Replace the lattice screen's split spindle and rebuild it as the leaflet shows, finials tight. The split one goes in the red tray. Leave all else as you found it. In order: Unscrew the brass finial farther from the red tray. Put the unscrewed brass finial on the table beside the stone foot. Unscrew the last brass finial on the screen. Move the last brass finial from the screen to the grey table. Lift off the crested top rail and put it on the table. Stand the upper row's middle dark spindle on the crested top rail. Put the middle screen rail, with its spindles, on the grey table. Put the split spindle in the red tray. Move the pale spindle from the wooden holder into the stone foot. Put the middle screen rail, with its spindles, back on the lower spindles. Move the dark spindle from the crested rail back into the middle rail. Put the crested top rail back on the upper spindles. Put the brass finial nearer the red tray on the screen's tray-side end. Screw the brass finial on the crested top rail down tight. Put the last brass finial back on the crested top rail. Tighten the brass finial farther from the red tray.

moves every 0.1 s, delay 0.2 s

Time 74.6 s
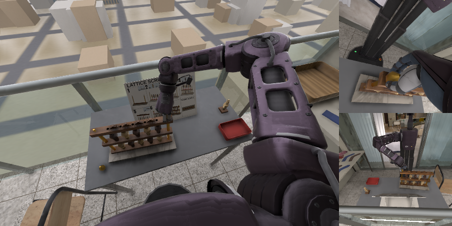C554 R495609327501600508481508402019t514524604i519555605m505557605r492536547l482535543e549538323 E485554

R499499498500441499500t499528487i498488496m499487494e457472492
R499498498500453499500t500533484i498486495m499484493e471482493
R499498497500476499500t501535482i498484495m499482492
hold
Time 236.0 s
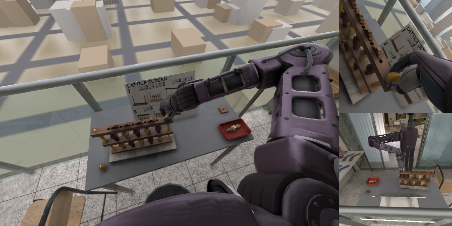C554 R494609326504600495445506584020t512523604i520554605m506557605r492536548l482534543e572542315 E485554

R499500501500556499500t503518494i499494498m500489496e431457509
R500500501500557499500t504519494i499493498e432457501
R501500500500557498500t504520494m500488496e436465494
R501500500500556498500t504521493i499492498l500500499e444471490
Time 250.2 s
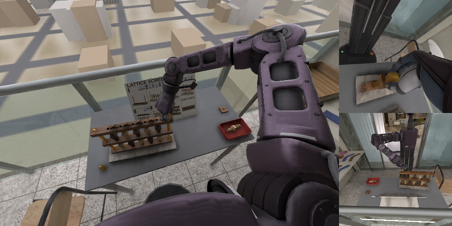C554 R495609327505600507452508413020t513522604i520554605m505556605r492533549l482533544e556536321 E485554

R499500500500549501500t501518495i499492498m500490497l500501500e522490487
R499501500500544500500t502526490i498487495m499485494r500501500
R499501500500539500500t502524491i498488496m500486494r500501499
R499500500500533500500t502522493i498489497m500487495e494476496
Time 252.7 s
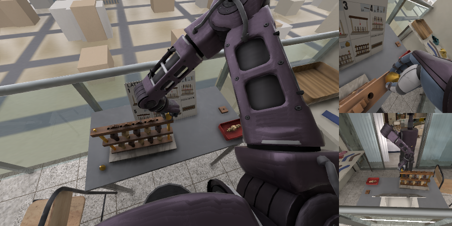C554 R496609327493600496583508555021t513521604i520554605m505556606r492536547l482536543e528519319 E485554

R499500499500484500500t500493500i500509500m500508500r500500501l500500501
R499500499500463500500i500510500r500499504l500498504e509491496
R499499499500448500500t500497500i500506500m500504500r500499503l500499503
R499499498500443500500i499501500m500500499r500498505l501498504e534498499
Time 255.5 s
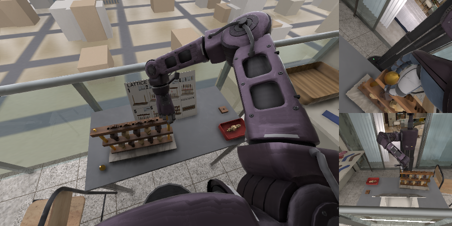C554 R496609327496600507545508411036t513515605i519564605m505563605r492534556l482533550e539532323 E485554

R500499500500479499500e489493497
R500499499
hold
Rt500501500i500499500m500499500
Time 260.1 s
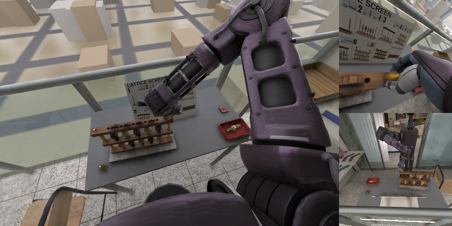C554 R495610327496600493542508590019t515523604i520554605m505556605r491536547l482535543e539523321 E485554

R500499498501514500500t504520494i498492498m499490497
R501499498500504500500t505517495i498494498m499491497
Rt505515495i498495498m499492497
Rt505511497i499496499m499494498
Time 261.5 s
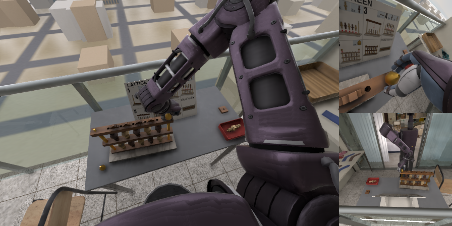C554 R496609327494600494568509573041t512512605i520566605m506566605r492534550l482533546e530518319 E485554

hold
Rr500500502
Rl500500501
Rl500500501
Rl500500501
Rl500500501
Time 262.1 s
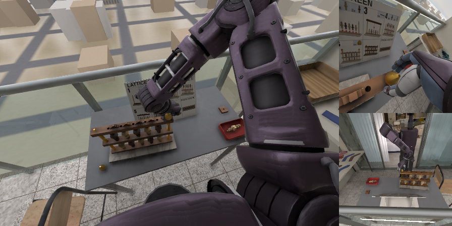C554 R496609327494600494567509573041t513512605i520566605m506566605r492534555l482533549e530518319 E485554

Ri500501500
R499493499l501500501e498492496
R499484499e497480490
R498474493500499500500e499473486
R497467483500497500500e503472484
R495474471500490500500
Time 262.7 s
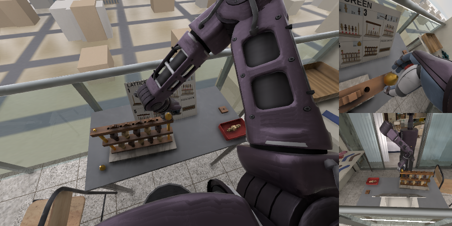C554 R496606327494600494567509573041t513512605i520567605m506566605r492534555l482533550e529514316 E485554

R493489461500481500500
R491502461500478499500
R492508470500481500500
R494508482500487500500
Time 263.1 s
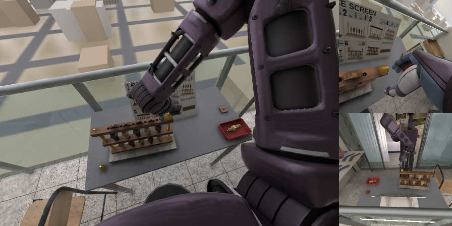C554 R494597319494600494559508580041t513512605i520567605m506566605r492534555l482533550e529505311 E485554

R497504493
hold
hold
hold
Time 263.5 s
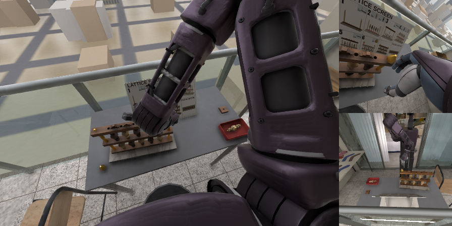C554 R492600308496600493538508592041t513512605i520567605m506566605r492534555l482533550e524505311 E485554

hold
B501503504
B502510516
B503519531
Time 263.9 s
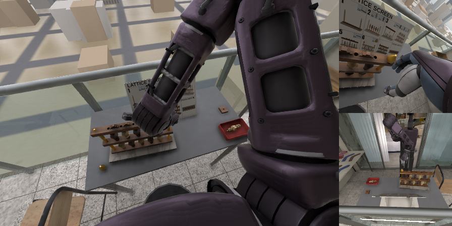C554 R492600308496600493539508592041t513512605i520567605m506566605r492534555l482533550e524506311 E485554

B505528546
B506535557
B507541566
B507544572
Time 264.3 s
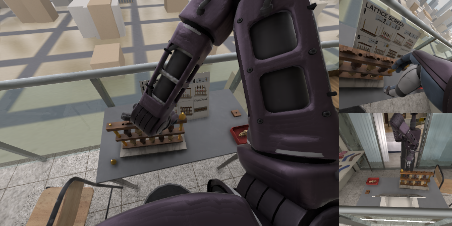C554 R491600308496600493539508592041t513512605i520567605m506566605r492534555l482533550e526506311 E485554

R500499498 B507544572
B506542568
B506539563
B505532553
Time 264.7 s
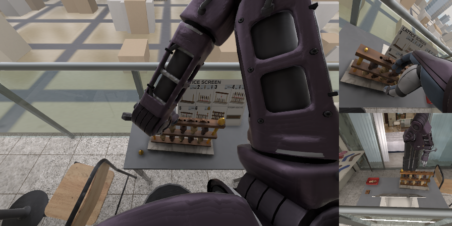C554 R492600308497600493539508592041t513512605i520567605m506566605r492534555l482533550e529505310 E485554

B504524540
B503515524
B502506510
hold
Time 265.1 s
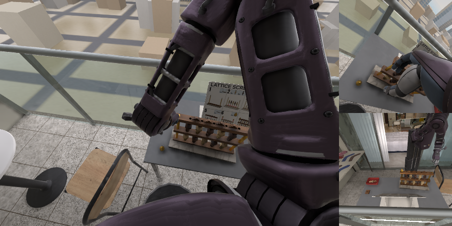C554 R492600308497600493539508592041t513512605i520567605m506566605r492534555l482533550e528505311 E485554

hold
hold
hold
hold
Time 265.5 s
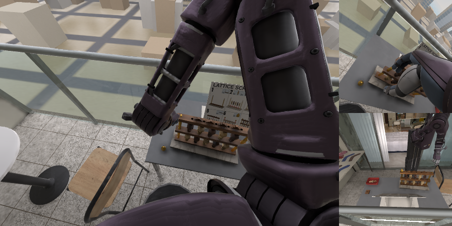C554 R492600308496600493539508592041t513512605i520567605m506566605r492534555l482533550e524505311 E485554

hold
hold
R500502499
R498512500500499500500
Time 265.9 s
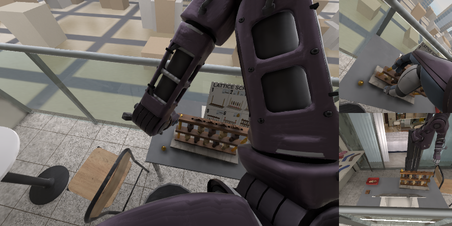C554 R492600308496600493539508592041t513512605i520567605m506566605r492534555l482533550e525505311 E485554

R497525502500498500500
R496540504500497500500
R495551505500495500500e485551521
R495558505500495500500e489561521
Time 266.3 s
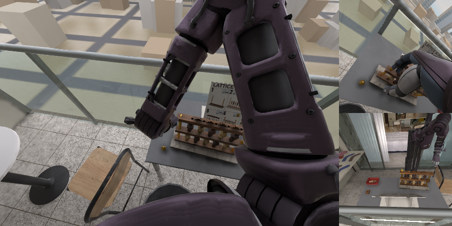C554 R491607309497600493537508593041t513512605i520567605m506566605r492534555l482533550e522510314 E485554

R496561505501495500500e495568518
R496562505501495500500e504571514
R496561505500495500500
R496559505500495500500e515568502
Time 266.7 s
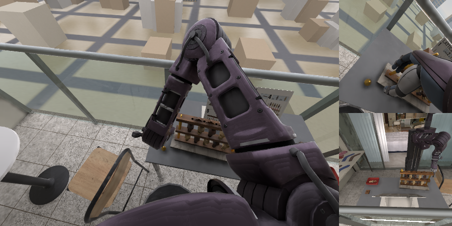C554 R490632311498600492530508595041t513512605i520567605m506566605r492534555l482533550e517534322 E485554

R495557505501495501500e522569497
R498546504501496501500e520556493
R499533503501497500500e513537493
R499518501e507521495
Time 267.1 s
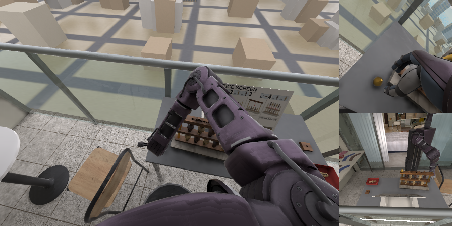C554 R488656314498600492523509597041t513512605i520567605m506566605r492534555l482533550e523563323 E485554

R498506500
hold
hold
R500512500e507514496
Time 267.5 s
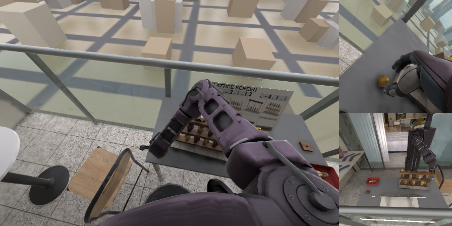C554 R488663314499600492521508597041t513512605i520567605m506566605r492534555l482533550e526573321 E485554

R500524500e509526491
R500529500e508529489
R500525500e507525489
R500515499
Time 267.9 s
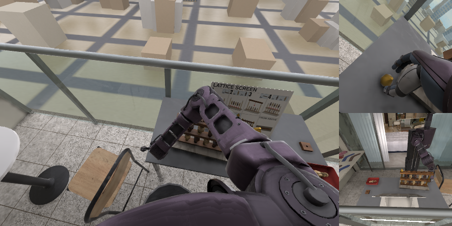C554 R488668315499600492522508597041t513512605i520567605m506566605r492534555l482533550e528578319 E485554

hold
R499500499
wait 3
Rt500511500i500488500m500489500
hold
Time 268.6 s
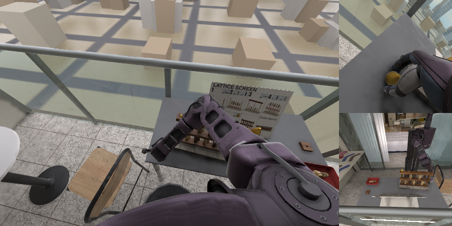C554 R488675315499600492521508597041t513512605i520567605m506566605r492534555l482533550e529585316 E485554

Rt500507499i500497499m499497499
Rt502525491i499489496m499488495r500500498l500500499
Rt505542478i497480492m499479490l500500498
Rt508548466i497472488m499472485r500500497
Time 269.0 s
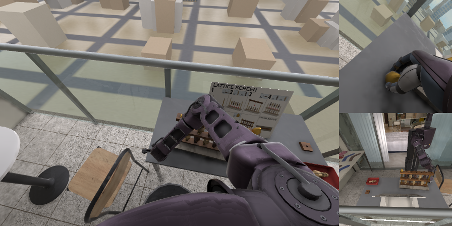C554 R488675315498600492521508597024t513521605i520557605m506558605r492534555l482533550e529585316 E485554

Rl501500498
Rr500500498l501500498
Rt506543471i499476489m500475486r500500498
Rt504538478i500479492m501478490r500500498l500500498
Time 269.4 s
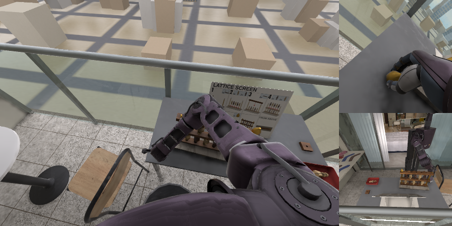C554 R488675315498600492521508597018t513526604i518556604m505557605r492534553l482533548e529585316 E485554

Rt501532484i501482494m501482492r500500498l500500498
R500493499500498500500t499525489i501486496m504487494r500500498
R500480498500494500500t495514494i498494498m507490496r500500498l500500498
R502464497500482500500t494508497i498496499m504491496r500501498
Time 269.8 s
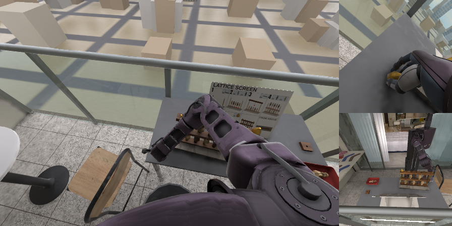C554 R488675315498600492521508597013t517528603i521554604m498556605r492534550l482533545e529585316 E485554

R505450494500467500500t496501500i498500500m502493498l500501499e518451519
R508442491499456500500t499504499m501490497e531445516
R508437489499451499500t502512497i499499500m501486495r500501499e551449508
R508437490499450500500t504522492i499493498m500484494l500501499e565458496
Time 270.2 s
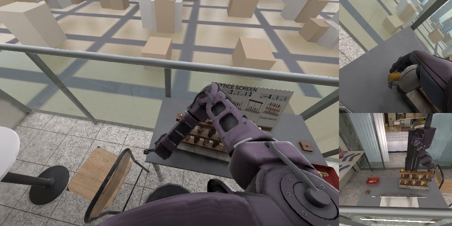C554 R489661313500600492495508600018t510525603i521553604m504560606r492534548l482533544e534573321 E485554

R508440493499450500500t505528488i498490496m500483492e568461487
R507445496500450500500m499483492r499501499
R505451498500451500500i498490497m499481492e544461481
R503460500499456500500t504528488i499489497e531465483
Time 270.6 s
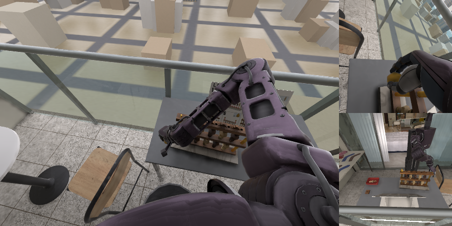C554 R493636310507600493431509572018t511525604i520553604m506558605r492535547l482535543e558554321 E485554

R501472502499467501500e511465490
R500481503499477501500t504525490i499490497m500484493e491458497
R500486503499480500500t503520493i499493498m500486494e481456498
R501486503500481500500t503515496i499496499m499488496e485464496
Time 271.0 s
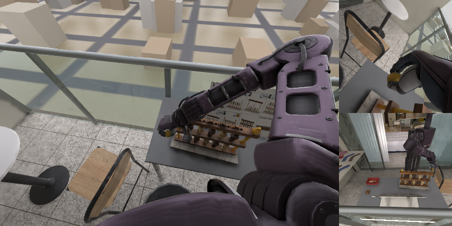C554 R495619310509600499402509519018t511525604i520553604m505558606r491536547l482535543e570537316 E485554

R502486504501481500500t503512496i499497499m499490496e494479495
R502487504501480500500t502511498i499499500m499491497e508499496
R501488504500479500500t501509498i499499500m500492497e517518498
R501489503499479500500t501513497i499497499m500489496e519527499
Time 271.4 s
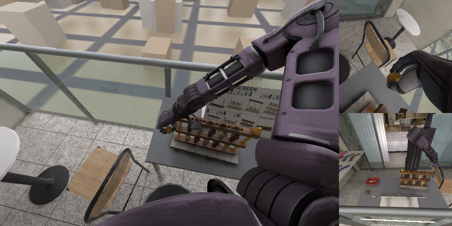C554 R496613312509600501401509491019t512524604i520553605m505558606r491536547l482535543e565523314 E485554

R501489504499479500500t501515496i499496499e515527500
R502488506500473499500t501513496e507522502
R503485511501462499500i500497499m499491496e493516507
R503483514500453500500t501511497i500498499m499491497e482508511
